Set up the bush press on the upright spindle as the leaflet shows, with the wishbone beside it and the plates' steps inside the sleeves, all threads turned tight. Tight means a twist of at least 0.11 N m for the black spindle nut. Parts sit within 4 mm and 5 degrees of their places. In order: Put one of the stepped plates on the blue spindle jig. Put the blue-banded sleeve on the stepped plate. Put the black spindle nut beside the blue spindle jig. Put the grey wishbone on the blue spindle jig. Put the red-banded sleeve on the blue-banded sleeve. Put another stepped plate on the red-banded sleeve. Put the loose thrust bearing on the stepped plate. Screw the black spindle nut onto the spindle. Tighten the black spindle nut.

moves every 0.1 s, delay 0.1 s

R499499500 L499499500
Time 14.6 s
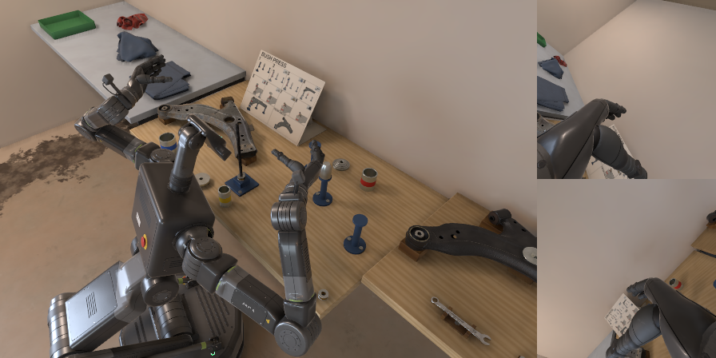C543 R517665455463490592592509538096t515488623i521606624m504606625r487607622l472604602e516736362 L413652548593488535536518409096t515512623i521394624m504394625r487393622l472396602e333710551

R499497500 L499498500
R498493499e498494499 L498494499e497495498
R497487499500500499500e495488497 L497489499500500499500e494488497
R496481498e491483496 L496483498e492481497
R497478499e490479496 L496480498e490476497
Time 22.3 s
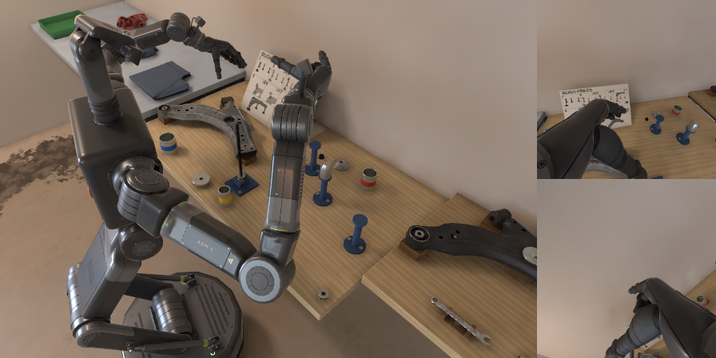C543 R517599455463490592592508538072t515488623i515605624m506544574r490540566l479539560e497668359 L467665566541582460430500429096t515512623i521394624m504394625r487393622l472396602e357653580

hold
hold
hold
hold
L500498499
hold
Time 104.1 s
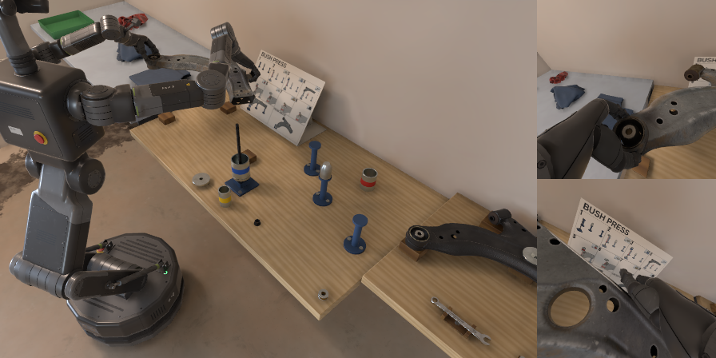C543 R470695608481598491588521542000t565595580i523580605m504584611r486578606l468569591e452657522 L374687645541591494487500401063t515489625i523410627m505412626r490457556l478459551e275670615

R498475499 L497478498e506489502
R498483499 L497486498501500500500e504494501
Le503497500
hold
hold
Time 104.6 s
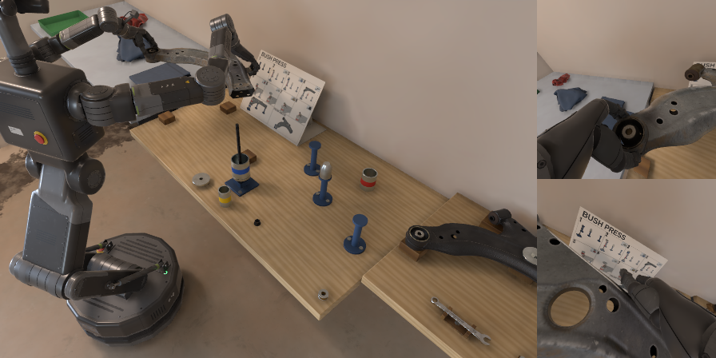C543 R470690608481598491588521542000t565595580i523580605m504584611r486578606l468569591e452655523 L374682645541591495487500401063t515489625i523410627m505412626r490457556l478459551e276667615

hold
B500498500
B499494500
B497488500
Ri499498498 B495482500
B493475500
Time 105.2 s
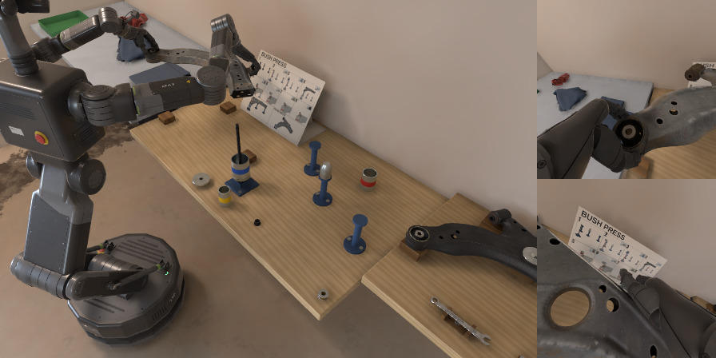C543 R472690606481598491588521542000t565595580i523580605m504584611r486578606l468569591e456655520 L377682644541591495487500401063t515489625i523410627m505412626r490457556l478459551e280667612

B491469500
Ri500498497 Lt503471495i498508501m502521495 B490464500
B489459501
B488454501
B487449501
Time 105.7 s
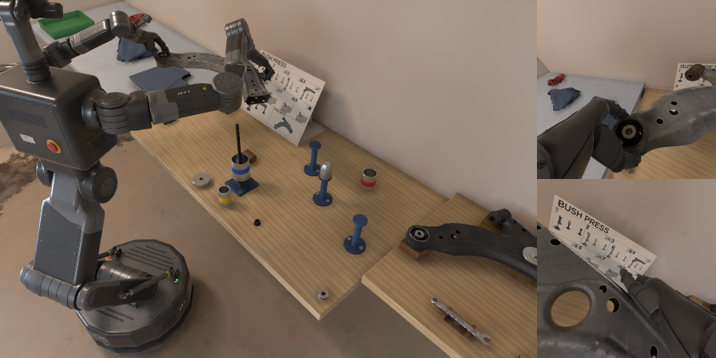C543 R488690594481598491588521542000t565595580i523581605m504584611r486578606l468569591e472655508 L392682631541591495487500401063t515489625i522410628m506412626r490457556l478459551e297667600

B486446500
B485442500
Ri501498497 B484440500
B484439501
B483438501
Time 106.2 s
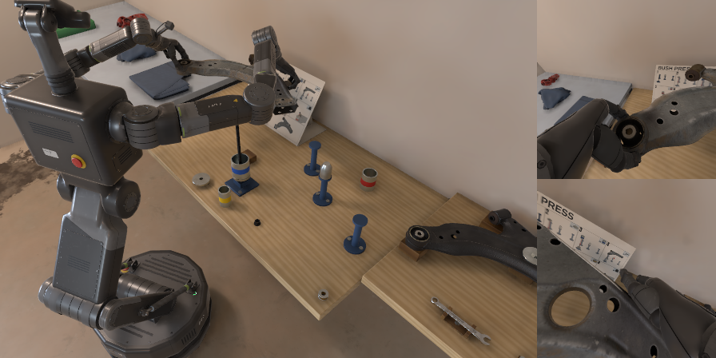C543 R514690576481598491588521542000t565595580i523581605m504584611r486578606l468569591e498655489 L418682613541591495487500401063t515489625i522410628m506412626r490457556l478459551e323667580

B483437501
B483437501
B484438500
Ri500497498 B484439500
L498495498 B485442500
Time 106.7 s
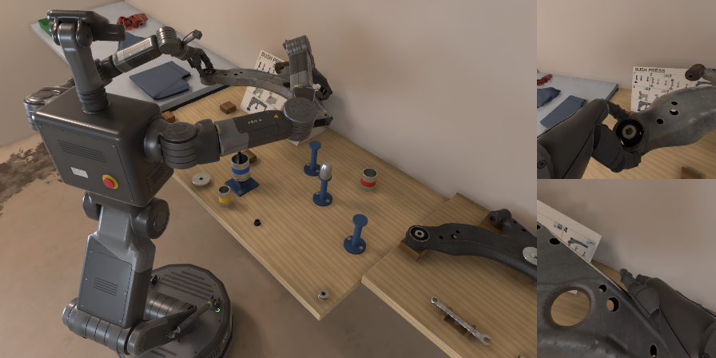C543 R542690555481598491588521543000t565595580i524581605m504584611r486578606l468569591e526655468 L446682592541591495488500401063t515490625i522410628m506412626r490457556l478459551e350667560

Ri499497498 B485444501
B486448501
B487451501
B489456501
B490461500
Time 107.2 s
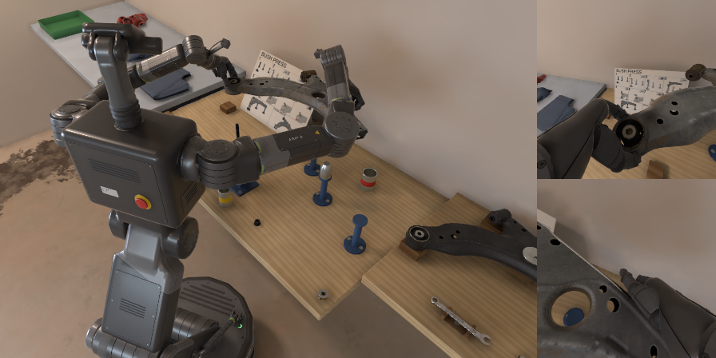C543 R565690538481598491588521543000t565595580i522581605m504584611r486578606l468569591e549655452 L469682575541591495488500401063t514490625i522410628m506412626r490457556l478459551e373667543

Ri501497497 B491467500
B492472500
B494479501
B496485500
Li500507501m500521495 B498491500
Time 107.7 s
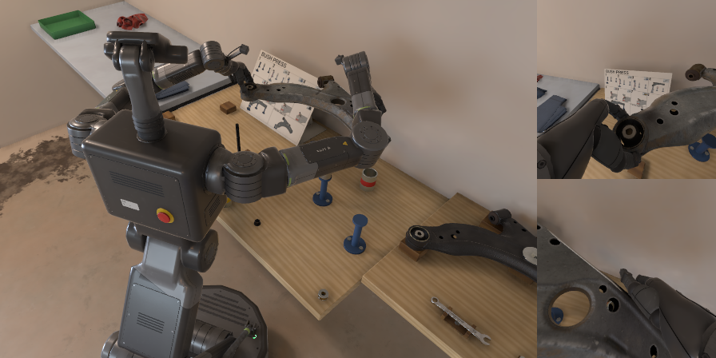C543 R577690529481598491588521543000t565595580i523581605m504584611r486578606l468569591e559655445 L481682566541591495488500401063t515490625i522410628m506412626r490457556l478459551e383667535

hold
hold
hold
hold
hold
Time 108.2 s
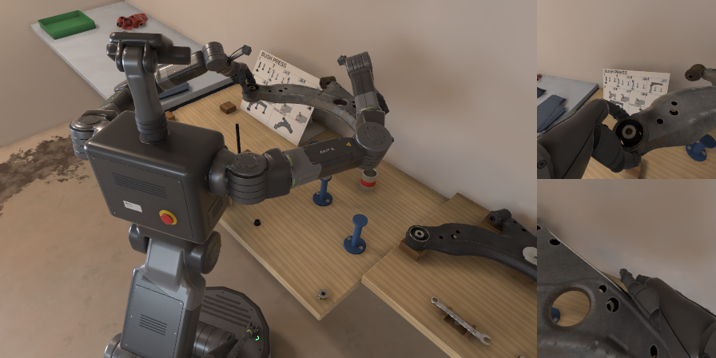C543 R579690529481598491588521543000t565595580i523580605m504584611r486578606l468569591e561655443 L482682565541591495488500401064t514490625i522410628m506412626r490457556l478459551e385667534

hold
hold
hold
hold
R494497489500500500500 L494495490
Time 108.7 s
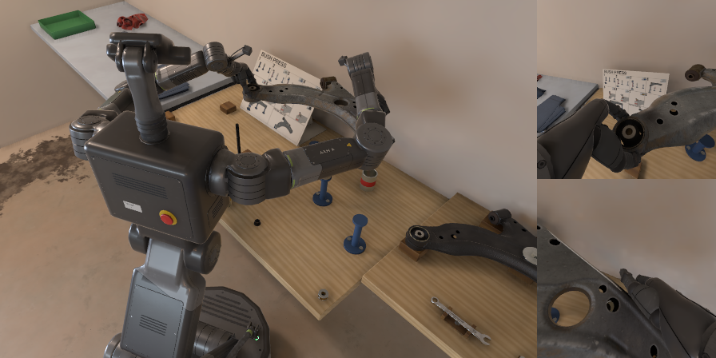C543 R579690528481598491588521543000t565595580i523581605m504584611r486578606l468569591e561655443 L483682564541591495488500401064t514490625i522409628m506412626r490457556l478459551e385667534

R491497478500501499500 L491495481501501499500i500509501
R487495467 L488495471
R485490462503501497500i499497497 L486495466501502499500
R484490459502501497500r501500499 L485495464
R483491459502502497500 L484496464500502499500
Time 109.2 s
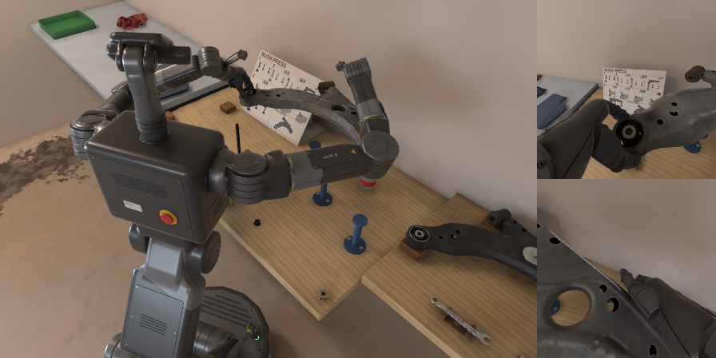C543 R574691516480598491588522541000t565595580i523581605m504584611r486578606l468569591e565656429 L479682554542591495486501401064t514490625i522409628m506412626r490457556l478459551e380670533

R483492461 L484497465e491503499
R484492461501501497500i500497498 L484497466500502499500e492502499
R485491463501501497500r499500500 L486496467e495501500
R486491465 L486496469e497501500
R488492471502501498500i501497498 L488497474500501500500e498501500
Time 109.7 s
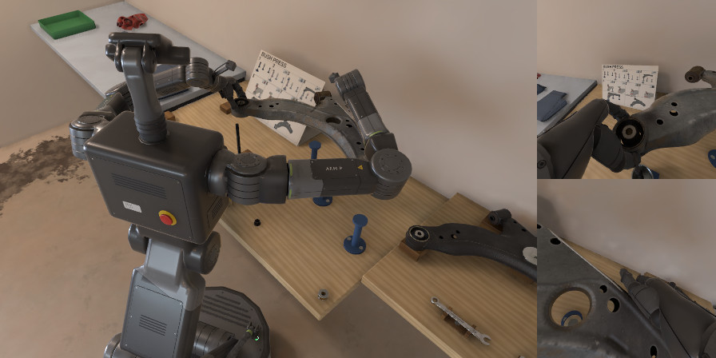C543 R567690497481598491590520539000t565595580i522580605m504584611r487578605l468569591e567655413 L473682537543590495484502401064t514490625i522409628m506412626r490457556l478459551e376672533

R490494478r500501500 L491498480e499501500
R493497487 L494501488500501500500e499503500
R496500494 L496503494e499502500
R498499499501500497500 L497502498
hold
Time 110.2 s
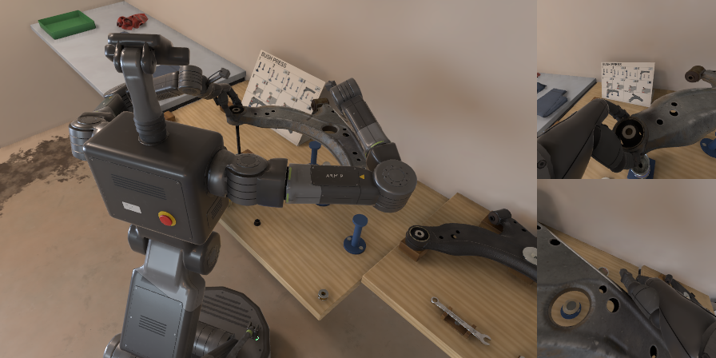C543 R564692489481598492590521538000t565595580i523580605m504584611r486579606l468569591e567655407 L470684530543590494483501402064t514490625i522409628m505412626r490457556l478459551e375673532

Ri500498497r500499500
R498492499
hold
R498491499 L497496499501500499500
R498489499503500495500 L497498500502501497500
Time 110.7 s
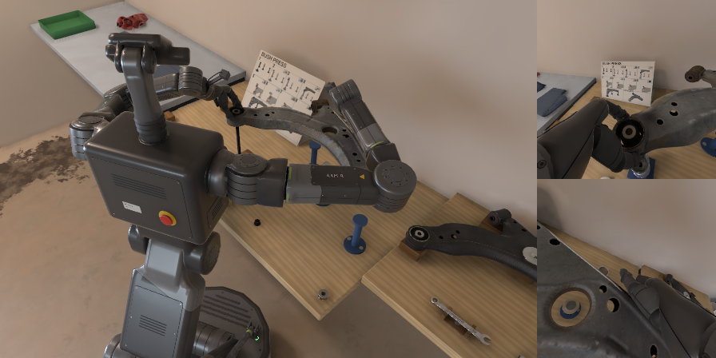C543 R564692489481598492590520538000t565595580i523581605m504584611r487578606l468569591e567655407 L470685530543590494483502402064t514490625i522409628m505412626r490457556l478459551e375673532

L497500500502501497500
R498492498503500495500r501500500 L497501499
R498495498 L498501498501500499500
R498498499 L498501498
R498498499 L498501499
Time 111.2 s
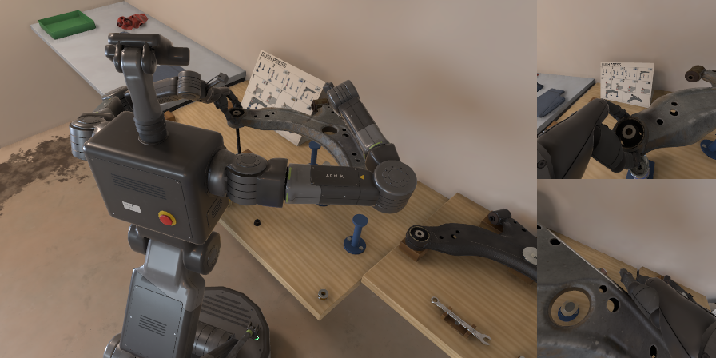C543 R564692489484599493591517538000t565595580i523581605m504584611r487578606l468569591e567655406 L470687531545589495482504402064t514490625i522409628m505412626r490457556l478459551e373675531

R498498499r499500500 L498501499
R498498499 L497501499
R498499500 L497503499
R498499500 L497505499500500500500
R498496500501500498500 L497495499
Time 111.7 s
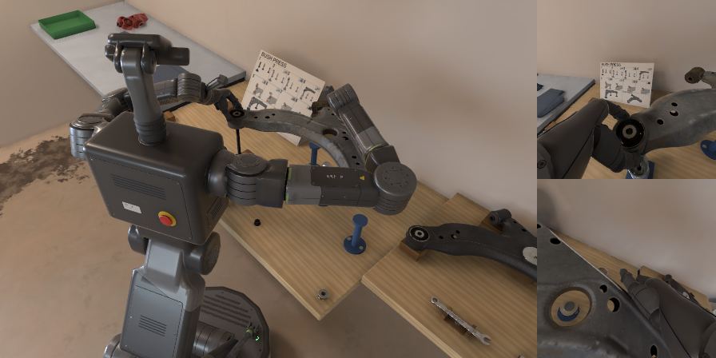C543 R564695489484599493591517538000t565595580i523581605m504584611r486578606l468569591e567655406 L470688531546589496482504402064t515490625i523409628m506412625r490457556l478459551e373676531

hold
R498492500501500498500i501497498
L498496499
hold
hold
R498493499502499496500
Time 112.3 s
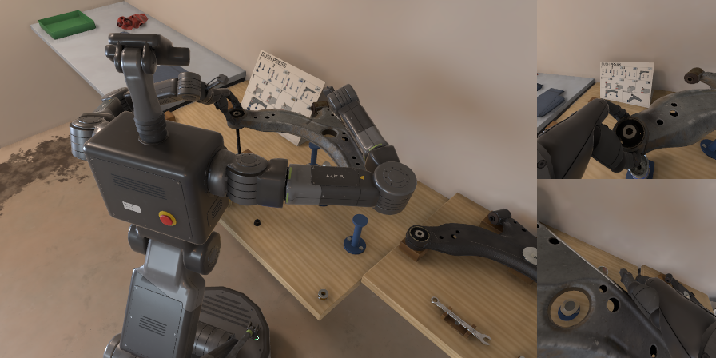C543 R564695489483598493591518537000t565595580i524580605m504584611r486578606l468569591e567656406 L470688531546589495482504402064t514490625i523410628m506413626r490457556l478459551e373676531

L498497499
R498494499r501500500 L498498499
R498495500i500497497
hold
L497498500
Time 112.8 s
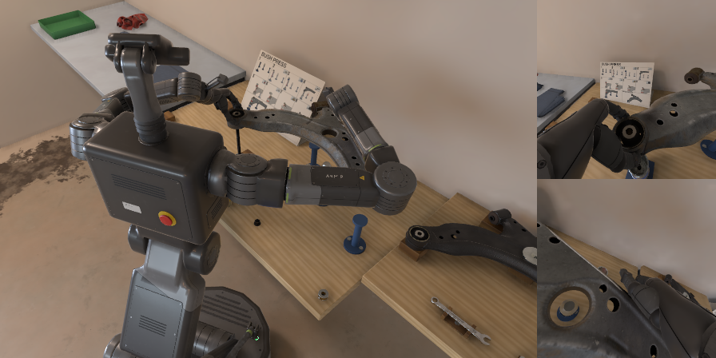C543 R564696489484599493591517538000t565595580i524580605m504584611r487579606l468569591e567656406 L470688531546589495482504402064t514490625i523410628m506413625r490457556l478459551e373676531

R497493500i499497498
R496493500 L496498499
R496493499r499500500
R496493498i500498498 L496498498
R497492497r499499500 L497498497
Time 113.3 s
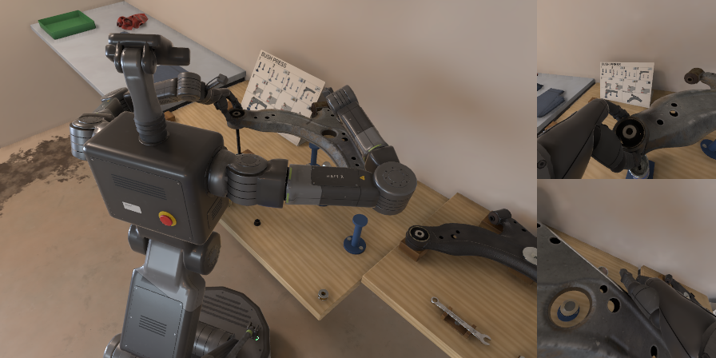C543 R564696489484599493591517538000t565595580i523580605m504584611r487579606l468569591e567656406 L470688531546589495482504402064t515490625i523410628m506413625r490457556l478459551e372676531

R498492497 L498498496
R500493498 L500498497
R501493499
R501493499i501498497 L501498498t504470495i499509500m500521495
R501493500r501500500 L501498499
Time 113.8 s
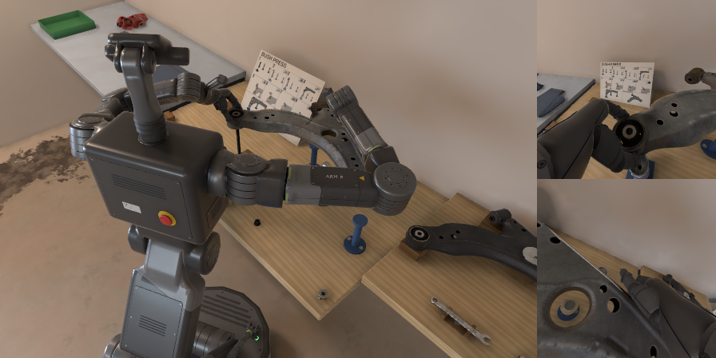C543 R564696488484599493591517538000t565595580i523580605m504584611r486578606l468569591e567656405 L470688530546589495482504402064t514490625i523410628m506412625r490457556l478459551e373676531

Ri501499497 L501498500
R499493502 L500498501
R498493502 L498498501t504470495i499506501
R497493502i500498498 L497498501
R496492501 L497498501
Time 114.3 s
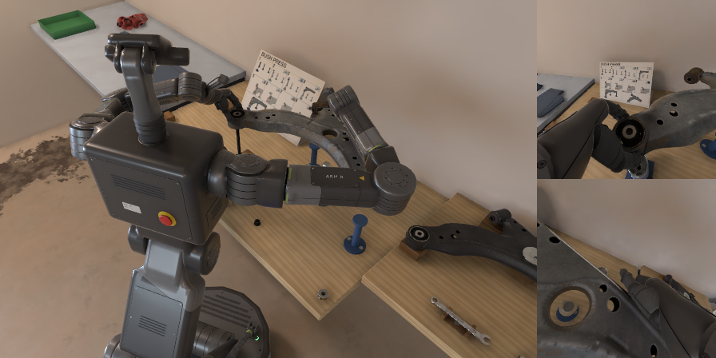C543 R565696489484599493591517538000t565595580i524581605m504584611r487578606l468569591e567656406 L470688531545589495482504402063t515490625i522412628m505413625r490457556l478459551e373676531

R495492500 L496498501
Ri499497498 L495498500
R495493499 L495498499
R496493498 L496498497
R496493497r499501499
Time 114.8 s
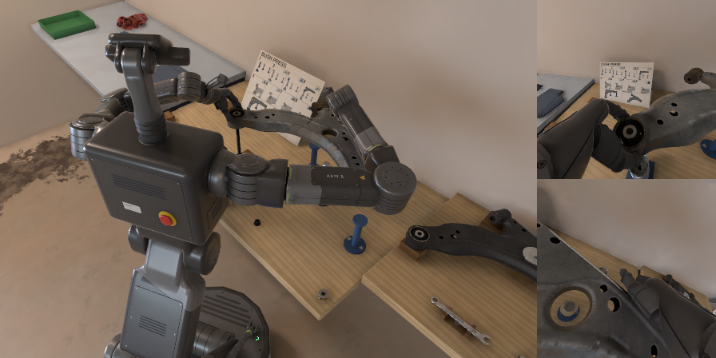C543 R564696489484599493591517538000t565595580i523581605m504584611r487578606l468569591e567656406 L470688531546589495482504402064t516490625i523410628m506413625r490457556l478459551e372676531

L497498496
R498493498
hold
Ri501497498
Rr500499500
hold
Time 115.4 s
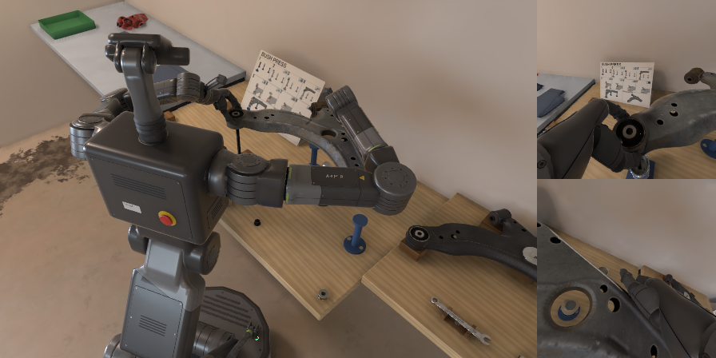C543 R564696489484599493591517538000t565595580i523580605m504584611r486579605l468569591e567656406 L469688531546589495482504402064t515490625i523410628m506413625r490457556l478459551e372676531

R499492501502499497500 L498499498
R500493503r501499500 L499499497501498499500
R501493505503498497500
R502494505503498497500 L499500496501498499500
R502493505503498497500 L499500496501498500500
R502493504503498497500 L500501496501498500500
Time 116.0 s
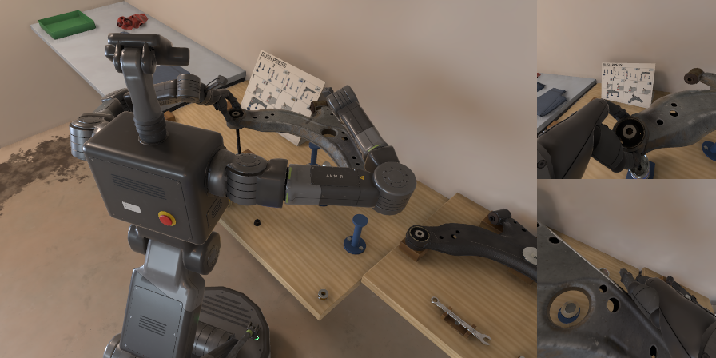C543 R565696490485599494590516540000t565595580i523580605m504584611r487578606l468569591e567656406 L469688530547588497484505401064t515490625i523410628m506413625r490457556l478459551e373677531

R501494504502498497500 L500502496501498499500
R501496503502498497500i500499497 L500503496500498499500t503470495i500509500
R501497503502498497500 L500505496500498500500
R500498502i499499497r499500500 L500507497
R498497498500500500500 L498495499500500500500i499506501
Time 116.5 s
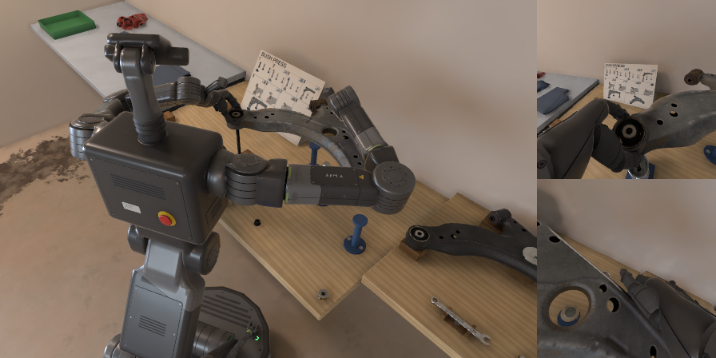C543 R566697493486599495589515543000t565595580i524580605m504584611r487578606l468569591e567657407 L469688530548588500488507401063t515489624i523411628m506412625r490457556l478459551e374677531

R498495498500501500500 L498495500500501500500
R498493498i500499498 L498496500
hold
hold
hold
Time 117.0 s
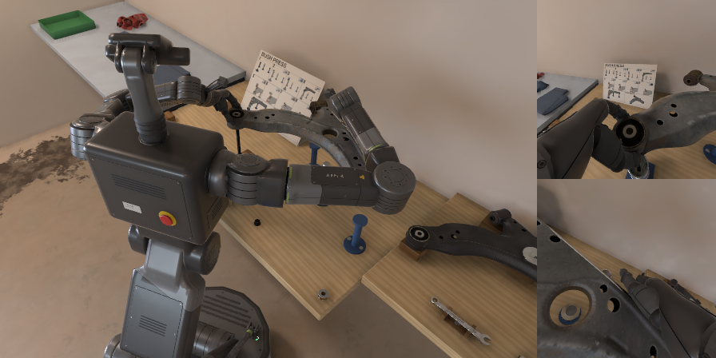C543 R566698492484598493589518542000t565595580i523580605m504584611r486578606l468569591e567657407 L470688530547588499486506401064t515489625i523410628m506412625r490457556l478459551e374677531

R498489499 L497493499
R498486499r501500500 L497490499t502471495i499509500
R498484499 L497487499
R499484499i500499498 L497485499
hold
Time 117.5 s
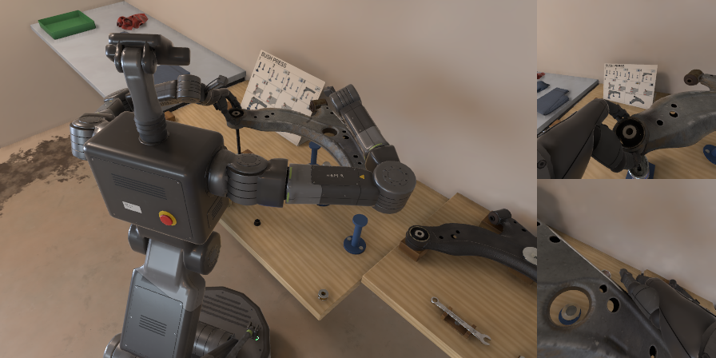C543 R566695492484598493589517542000t565595580i523580605m504584611r487579606l468569591e567656408 L470686530547588499487506401063t514490625i522411628m505413625r490457556l478459551e375676531

hold
Rr500500499
L497495499
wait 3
Rr499499500 L496495499
hold
hold
R499492499 L497496499501499499500
R500490500502500496500 L497497498501499498500
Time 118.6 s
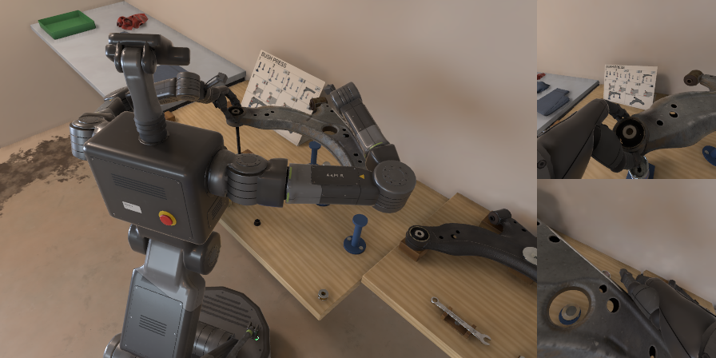C543 R566695492484598493589517542000t565595580i523580605m504584611r486578606l468569591e567656408 L469685530547588499487506401063t514490625i523411628m505413625r490457556l478459551e375676531

R501491500502499496500 L498499497501499498500
R500493500 L497500498
R500496499502500497500r501500499 L497501498
R499497499 L497500499t504470495i499507501
R499497499 L497500499
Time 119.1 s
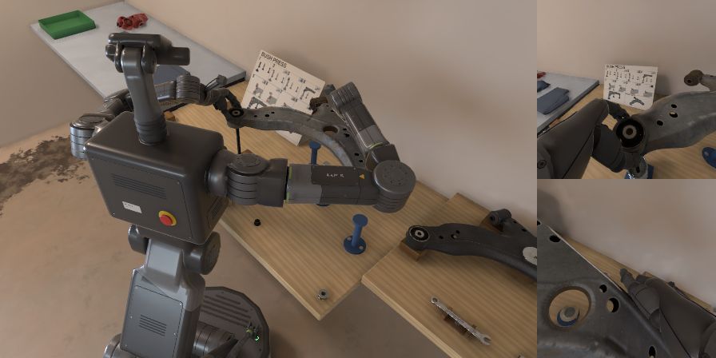C543 R566695493486599493589516543000t565595580i523580605m504584611r487578606l468569591e567656408 L470687530549587500488507401063t514490625i523411628m505413625r490457556l478459551e374678531

R499498499 L497500499
R498498499i499500498 L497501499
R498498499 L497502499
R498498500 L497501499
R499498500r500500501 L497501499
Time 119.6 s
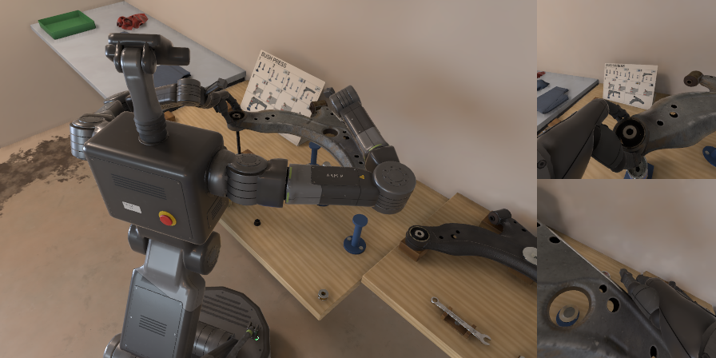C543 R566697493486599494589516543000t565595580i523580605m504584611r487578605l468569591e567657407 L470689530549587500488507401064t515490625i522410628m505413625r490457556l478459551e374679530

R499497499
L497498499
Ri500500498r499499500
hold
hold
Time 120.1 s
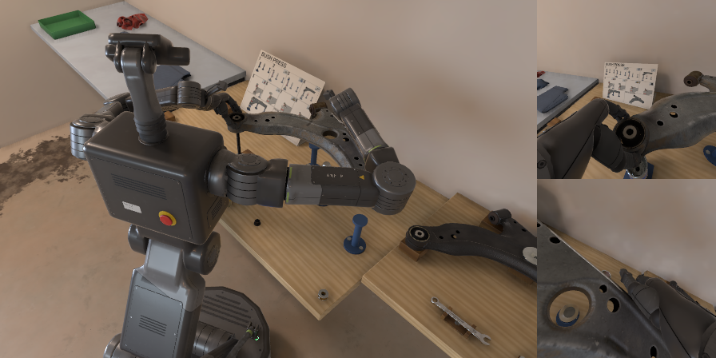C543 R567699493486599493589516543000t565595580i523581605m504584611r486578606l468569591e567657407 L470691530549587500488507401064t515490625i522410628m505413625r490457556l478459551e373680530

R499502499 L497505499
R499512499 L497515499e495508497
R498522499i500499498r501500499 L497524499e492513495
R499523499 L497526499e491514494
R499524499 L497527499e492515493
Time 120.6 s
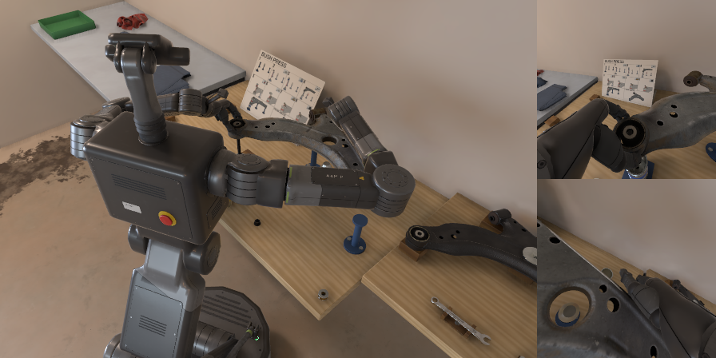C543 R567708493486599493589516543000t565595580i523581605m504584611r487578606l468569591e567659406 L470700530549587500487507401064t515490625i522410628m505413625r490457556l478459551e371685528

R499525499i500499498 L497528500e493515492
R498525499 L497528500e493514492
R499525499 L497528499e494514492
R499523500 L497527499e495513492
R499522500i500499497 L497525499e496512493
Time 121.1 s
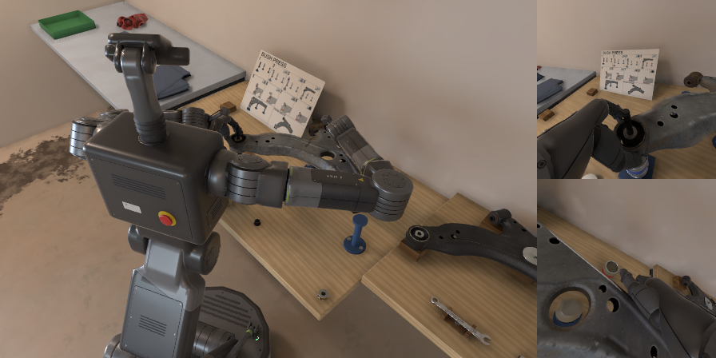C543 R567724493486599493589516543000t565595580i523581605m504584611r487578605l468569591e567662407 L470716530549587500488507401064t515491625i522411628m505414625r490457556l478459551e367692524

R499516499 L497519499e497509494
R498510498 L497512499t502469494m501519495e498506496
R499501499r500500501 L498504499e500502498
Le501500500
Rr499500501
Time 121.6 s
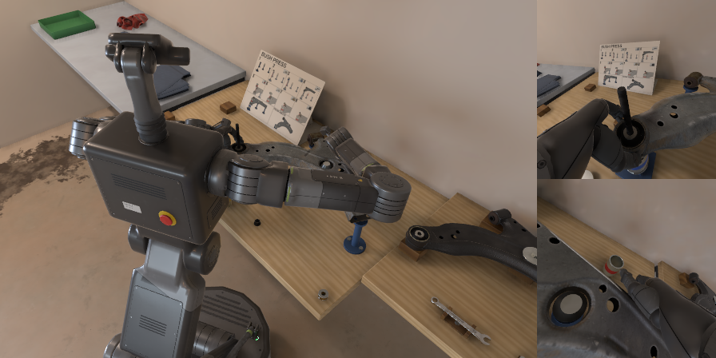C543 R566732493486599493589516543000t565595580i523581605m504584611r487578606l468569591e566664408 L470723530549587500488507401064t515490625i522411628m505413625r490457556l478459551e366695521

hold
Rr500500499
L497496499501500499500
R499493500504500497500 L498497500503500498500
R499494500504500496500 L498498500
R499495499 L498498500
R499497499 L498499500
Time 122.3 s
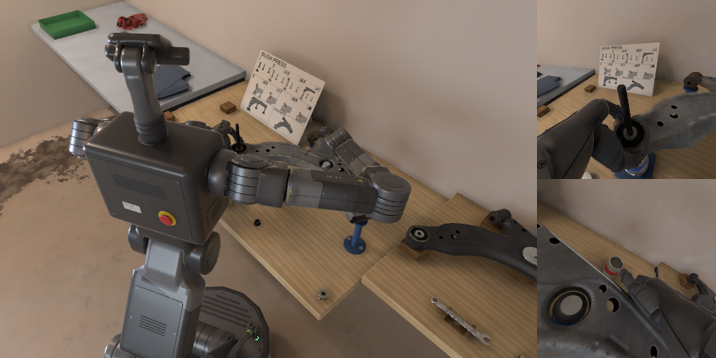C543 R567732493487599495589514543000t565595580i523581605m504584611r487578606l468569591e566664407 L470724530550587502488510401064t514491625i522411628m505414625r490457556l478459551e365696521

R499499500 L498500500
R499500500 L497500500
R499499500 L497500500
R499499499r500500501 L498500500
R499499499 L498500500
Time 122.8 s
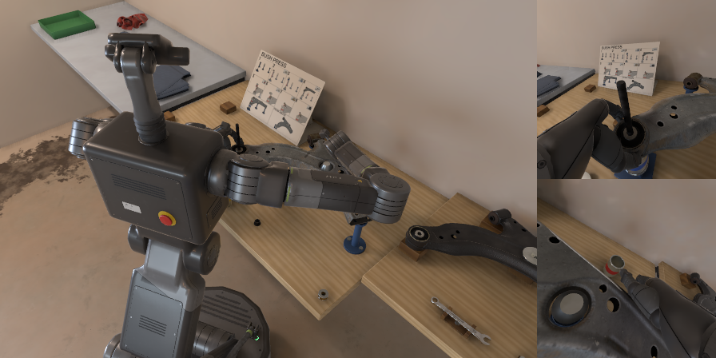C543 R567735493487599495589513543000t565595580i523581605m504584611r487578606l468569591e566665408 L470726530550587502488510401064t514491625i522411628m505414625r490457556l478459551e365697520

R499499499i499499497 L498500500
R499500499 L498500500
R499500498r500500499
L498499500t501469494
Ri500501500
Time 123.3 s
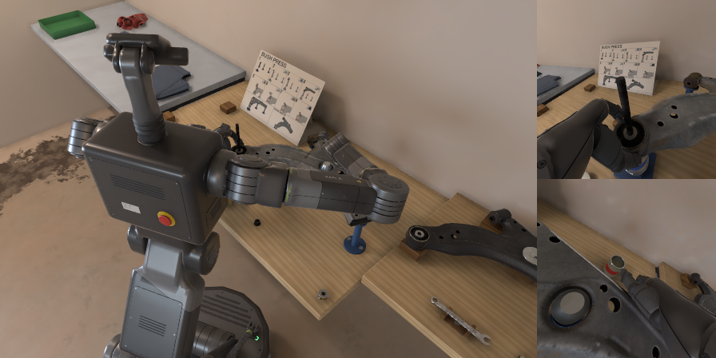C543 R567736493489599497589512544000t565595580i523579603m504584611r487578606l468569591e566666408 L470727530550586503488510401064t515491625i522411628m506414625r490457556l478459551e365697520

hold
Ri500501501
L498496499
hold
Ri501500501
hold
